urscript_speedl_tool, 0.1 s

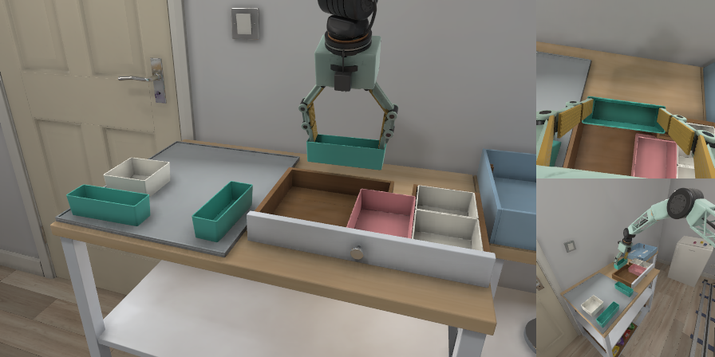R 181 344 941, 11 94 31, 94 0 -33, 154. Base. Camera 493, 0 43 90, 100 1 0

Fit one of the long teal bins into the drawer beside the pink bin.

speedl(in_tool([-0.077, 0.047, 0.017, 0.00, 0.00, 0.00]), a=5)
rq_move(32)
set_base([0.000, 0.000, 0.00])
